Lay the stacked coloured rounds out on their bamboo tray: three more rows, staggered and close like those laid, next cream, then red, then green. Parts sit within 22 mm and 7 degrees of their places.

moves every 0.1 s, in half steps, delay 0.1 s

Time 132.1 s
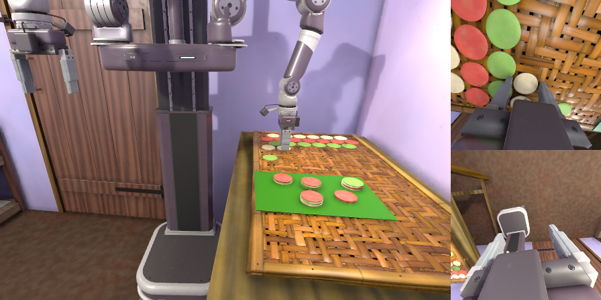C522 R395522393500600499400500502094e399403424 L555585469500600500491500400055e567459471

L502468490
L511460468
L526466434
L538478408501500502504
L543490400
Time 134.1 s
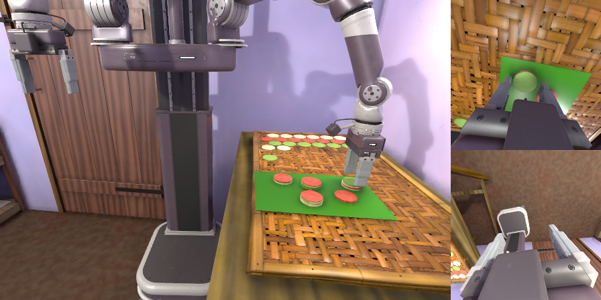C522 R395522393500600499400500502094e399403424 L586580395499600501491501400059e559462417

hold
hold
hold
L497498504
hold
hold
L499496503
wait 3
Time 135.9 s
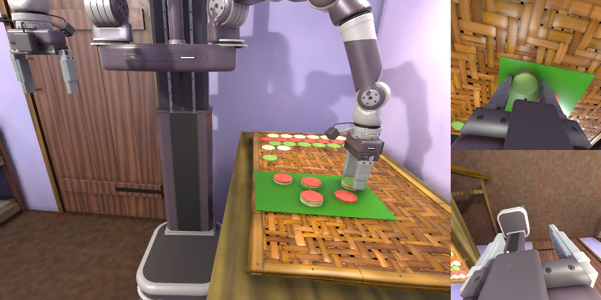C522 R395522393500600499400500502094e399403424 L586582395499600501491501400059e559464417

L499498503
hold
L498498501500500500494
hold
hold
hold
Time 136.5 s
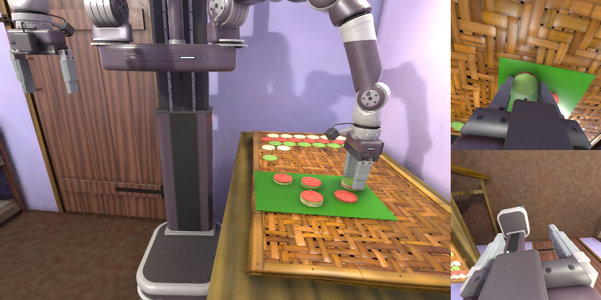C522 R395522393500600499400500502094e399403424 L586582395499600501491501400053e559465417

L499496503500500500496
hold
hold
hold
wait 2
L495488504
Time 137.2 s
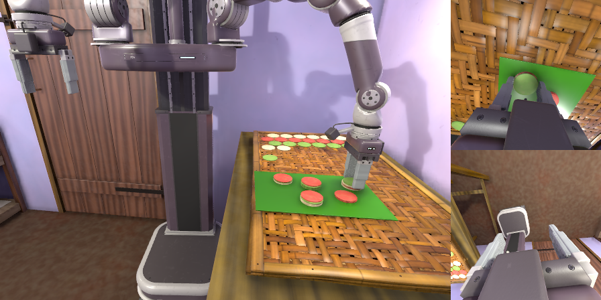C522 R395522393500600499400500502094e399403424 L586582396499600501491501400050e559464417

L493472508
L482464527
L461470557
L446482577
L442494586
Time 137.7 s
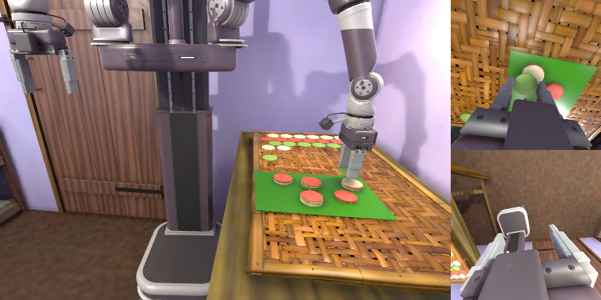C522 R395522393500600499400500502094e399403424 L582576402500600501491501400050e558455420

L438502588
L438506588500500500500
L440506587
L438504588
L439508585
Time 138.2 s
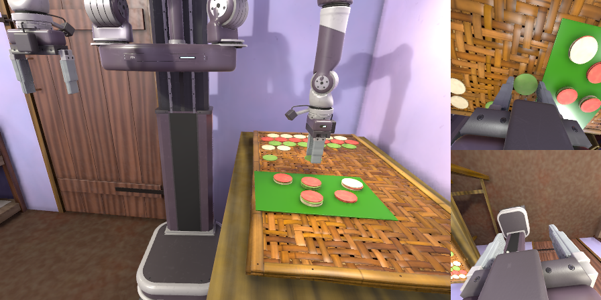C522 R395522393500600499400500502094e399403424 L565577425500600500491500400050e559450429

L442518581
L455526564
L474532537
L488528517
L498518505
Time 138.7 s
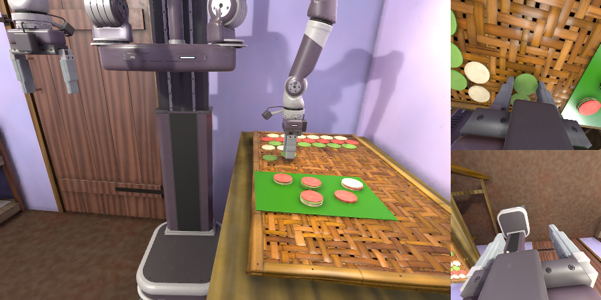C522 R395522393500600499400500502094e399403424 L552583444499600500491500400050e562456440

L498508501
hold
hold
hold
L498498501499500498505
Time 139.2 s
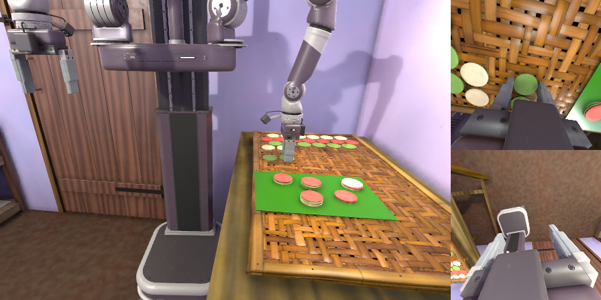C522 R395522393500600499400500502094e399403424 L552586444499600500491500400050e563459440

hold
L499498503500500500500
hold
L502490499
L502474495
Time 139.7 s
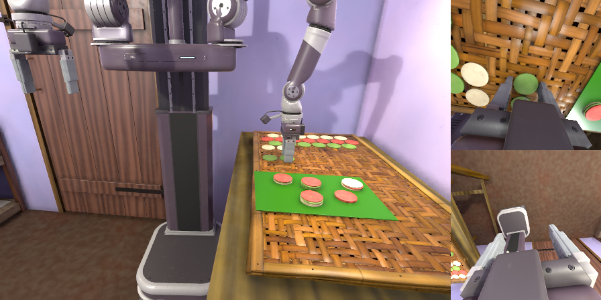C522 R395522393500600499400500502094e399403424 L552585444500600500491500400055e563459441

L514464478
L532464451
L548474430500500500505
L555486420
L557494419
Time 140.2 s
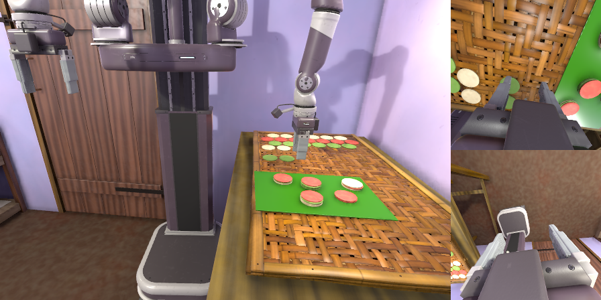C522 R395522393500600499400500502094e399403424 L560578432500600501491501400060e560451434

L557496419
L558496419500500500500
L557496419
L553496421
L554498423498500501500
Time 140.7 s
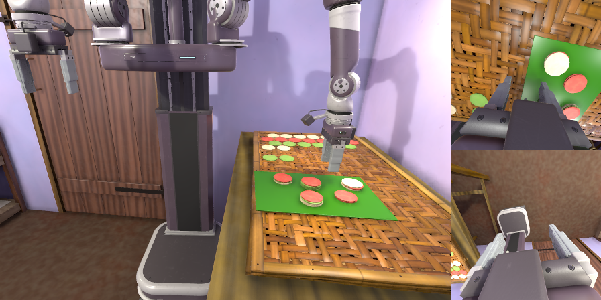C522 R395522393500600499400500502094e399403424 L576577409499600501491501400060e559453423

L545504436
L528508457
L516510479
L505510493
L500506500
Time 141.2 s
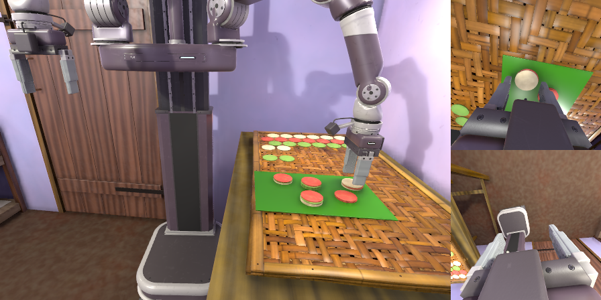C522 R395522393500600499400500502094e399403424 L586580396499600501491501400060e559461418

hold
hold
L496506502
L496516500
L497512499
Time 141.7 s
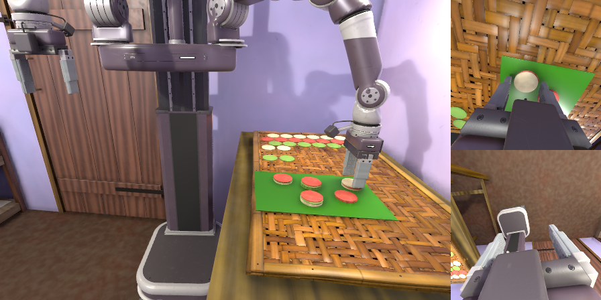C522 R395522393500600499400500502094e399403424 L585582396499600501491501400060e559463417

L498504501
hold
L499498503
L499498503500500500494
hold
hold
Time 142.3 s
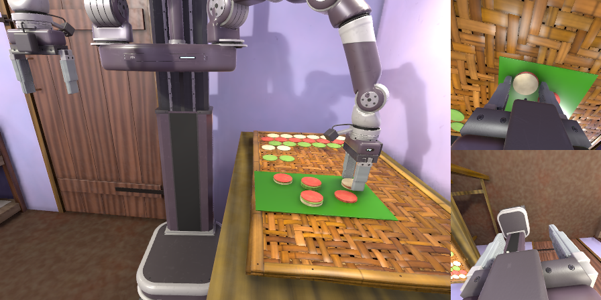C522 R395522393500600499400500502094e399403424 L585583396499600501491501400058e559465417

hold
L498498501499500498496
hold
hold
hold
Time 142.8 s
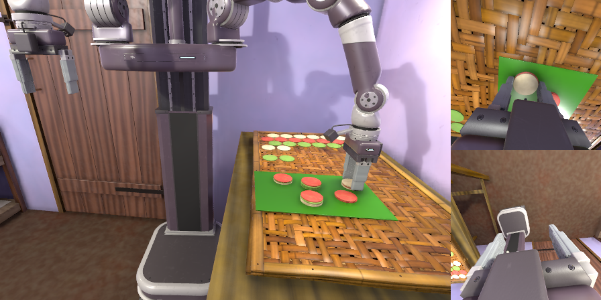C522 R395522393500600499400500502094e399403424 L585583396500600501491500400051e559465417

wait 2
L497494504
L497478508
L493464519
L487464551
L481472585
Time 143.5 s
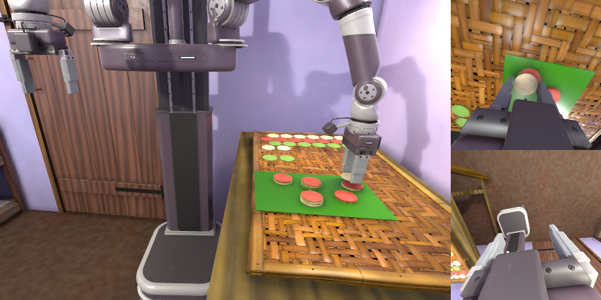C522 R395522393500600499400500502094e399403424 L585578399500600500491500400050e559461418

L478486602
L476496607
L474502608
L474502608
L474500608
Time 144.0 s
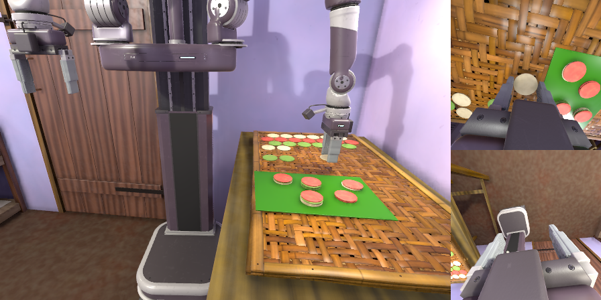C522 R395522393500600499400500502094e399403424 L579576426500600500491500400050e563451432

L475500610e510496580
Re500504504 L473502611e500500587
Re500500500 L473502609e488502590
Re498498496 L477508604e475510592
Re498500496 L480516596e470520585
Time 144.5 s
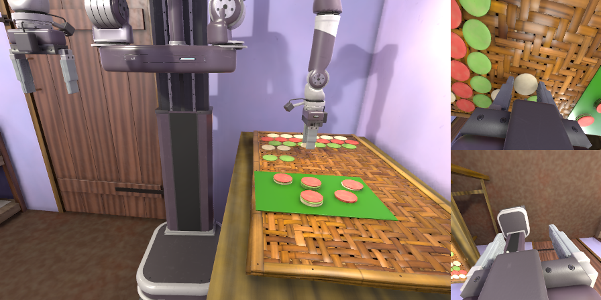C522 R395522393500600499400500502094e399403424 L572577456500600500491500400050e565450454

Re498500496 L486526569e473528560
L495530536
L501524515
L502514504
hold
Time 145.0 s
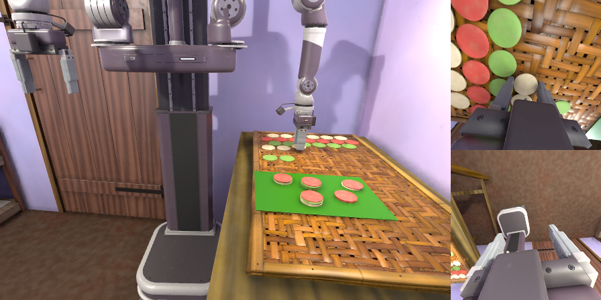C522 R395522393500600499400500502094e399403424 L569584468499600500491500400050e562457468

hold
L498498501
hold
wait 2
L500500500
hold
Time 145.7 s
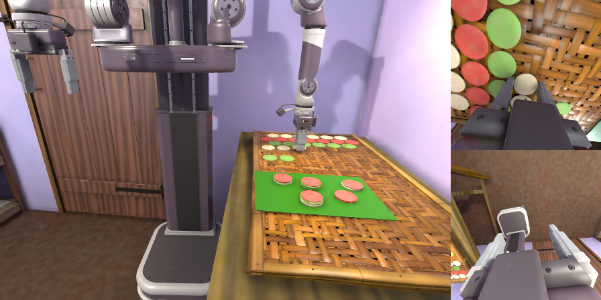C522 R395522393500600499400500502094e399403424 L569585468499600500491500400050e561458468

hold
hold
L498498501500500500505
hold
hold
hold
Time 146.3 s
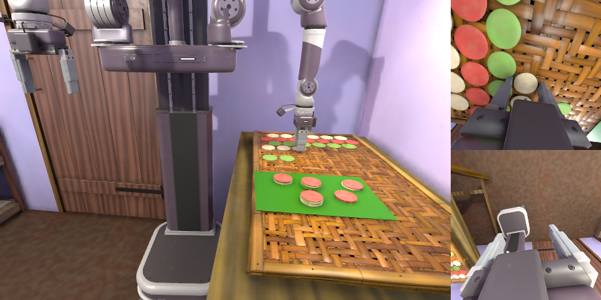C522 R395522393500600499400500502094e399403424 L570585468499600500491500400055e561458468

L500488496
L500470491
L504464471
L512468437
Re500498500 L519478411500500500505e526480421
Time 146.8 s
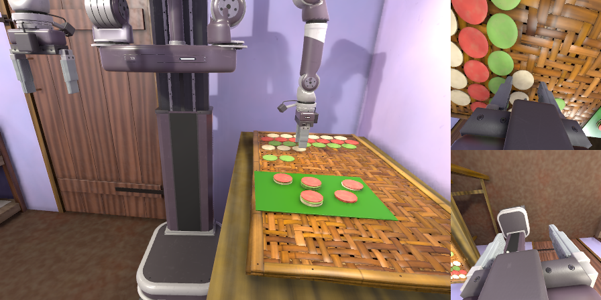C522 R395522393500600499400500502094e399403424 L570580465499600500491500400055e561453465

Re500500500 L520492399e535492412
L519500397e524504411
L519502397e502508417
Re500502500 L519500397e488512424
L520500395
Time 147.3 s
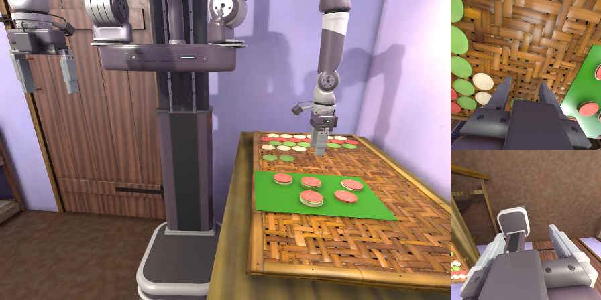C522 R395522393500600499400500502094e399403424 L577578438499600501491501400060e565451442

L522498394
L522500394
L521500397
L520502399
L517506416
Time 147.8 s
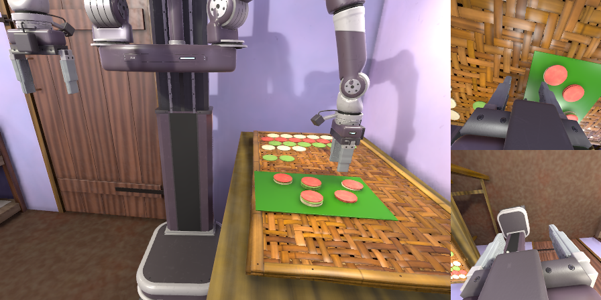C522 R395522393500600499400500502094e399403424 L583578410499600501491501400060e560456424

L512510443
L507512468
L503510488
L499508498
hold
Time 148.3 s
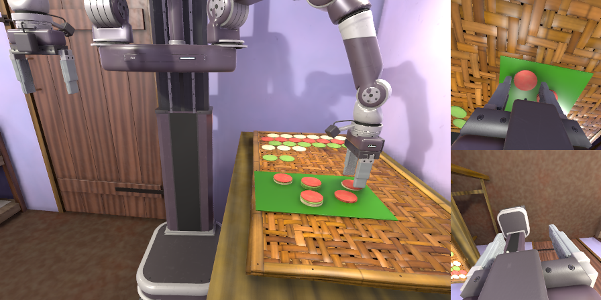C522 R395522393500600499400500502094e399403424 L586581395499600501491501400060e558464418

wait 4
L499496503
hold
hold
hold
L499508503
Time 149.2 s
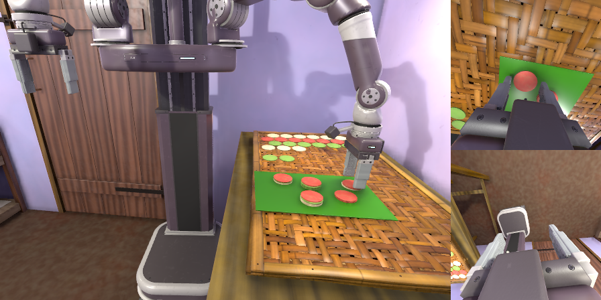C522 R395522393500600499400500502094e399403424 L586581395499600501491501400060e558464418

L499516503
L499512503
hold
L498500501
L498498501500500500494
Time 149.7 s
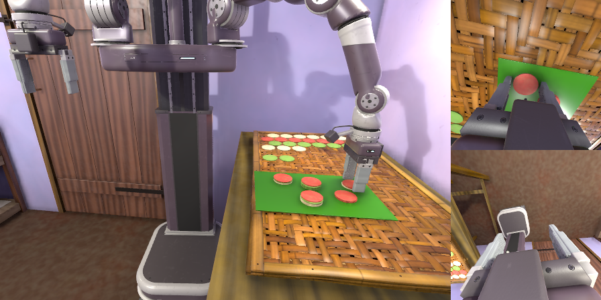C522 R395522393500600499400500502094e399403424 L586584396499600501491501400060e558467418

hold
hold
hold
hold
hold
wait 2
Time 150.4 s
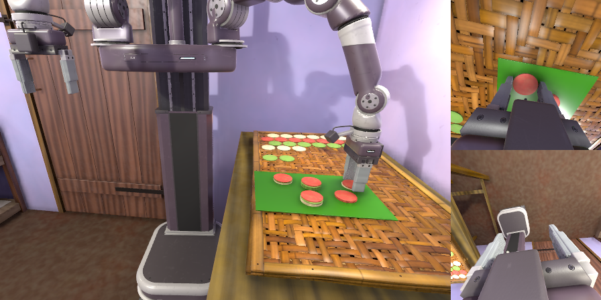C522 R395522393500600499400500502094e399403424 L586584396499600501491501400054e558467418

L498498501500500500496
hold
hold
hold
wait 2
L497494504
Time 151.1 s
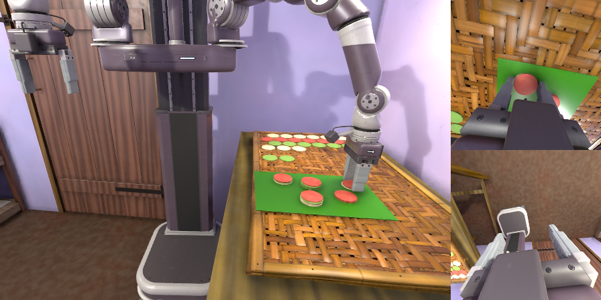C522 R395522393500600499400500502094e399403424 L586584395499600501491501400050e558467418

L495480507
L488464517
L473462544
L452472572
L444484587
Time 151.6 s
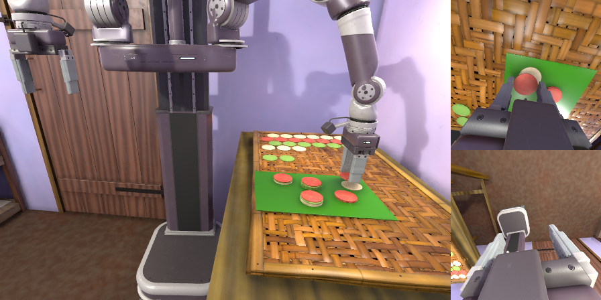C522 R395522393500600499400500502094e399403424 L583579400499600501491501400050e558459420

L442494592
L441500593
L440500591
L441500593
L441500593
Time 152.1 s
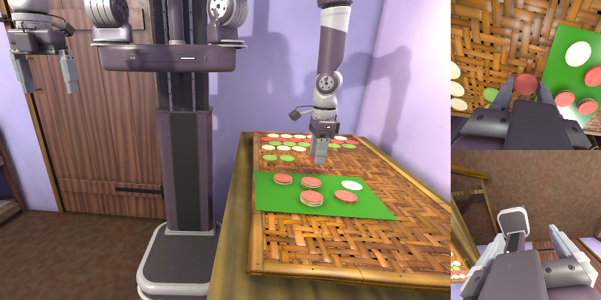C522 R395522393500600499400500502094e399403424 L567577424500600500491500400050e558450430

L441500593
L441500593
L441508590
L447516583
L463526558502500499500
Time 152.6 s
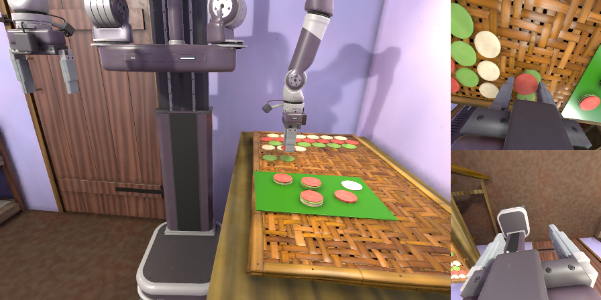C522 R395522393500600499400500502094e399403424 L552578449499600500491500400050e561451447

L479532530
L492526511
L499514503
hold
L498500501
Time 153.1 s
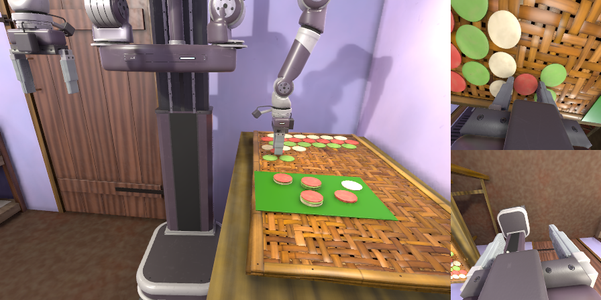C522 R395522393500600499400500502094e399403424 L546584457499600500491500400050e563459455

hold
hold
L498500501500500500505
L500496500
L503480496
L507466488
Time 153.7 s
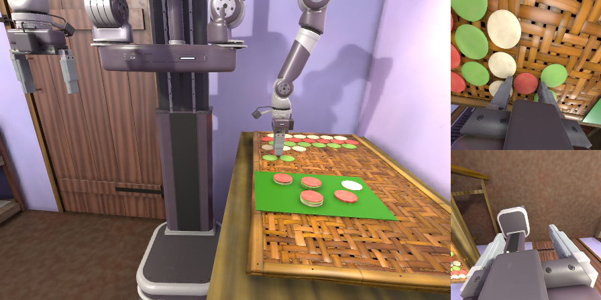C522 R395522393500600499400500502094e399403424 L546584457499600500491500400055e562459455

L524466462
L541474434498500501504
L551486418
L556496413
L556500413500500500500
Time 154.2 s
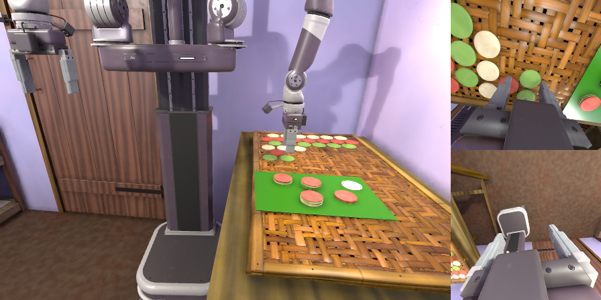C522 R395522393500600499400500502094e399403424 L555578444499600500491500400059e560451443

L556500413
L556500413
L556500413
L558500412
L556500413
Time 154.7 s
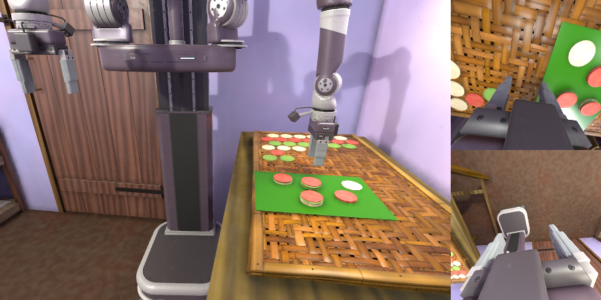C522 R395522393500600499400500502094e399403424 L570578420499600501491501400059e558452428

L554502414
L550504420
L537508442
L521512465
L510512484
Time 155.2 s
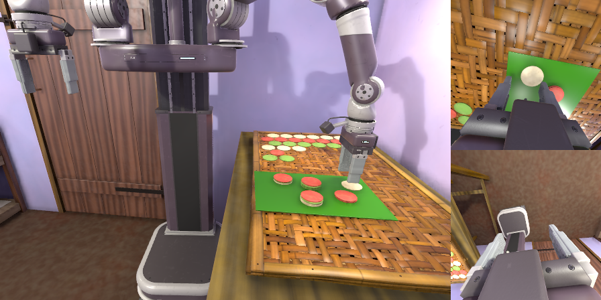C522 R395522393500600499400500502094e399403424 L584580398499600501491501400059e558461419

L503510496
hold
hold
hold
L498508501
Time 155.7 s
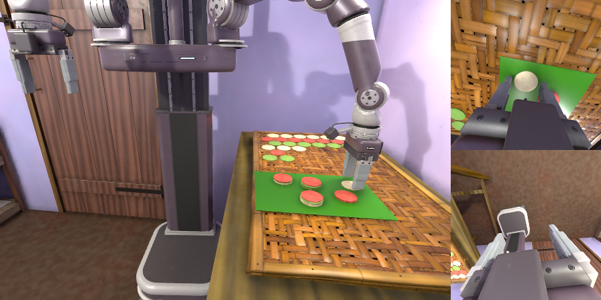C522 R395522393500600499400500502094e399403424 L586582396499600501491501400059e558465418

L498514501
L498512501
L500504500
hold
hold
